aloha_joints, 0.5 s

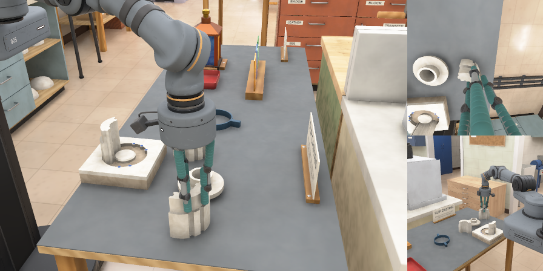R joints 32 -6 80 38 -19 71 -89, 664 -312 86, 4 -1 -100, 68 -73 4, 29. Torso joints 865. Base. Camera 789 -908 571, -15 86 -49, 99 16 -1
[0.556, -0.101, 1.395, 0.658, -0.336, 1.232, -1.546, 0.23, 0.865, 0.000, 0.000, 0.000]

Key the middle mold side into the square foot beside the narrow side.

[0.598, -0.167, 1.185, 0.989, -0.293, 1.086, -1.431, 0.14, 0.865, 0.000, 0.000, 0.000]
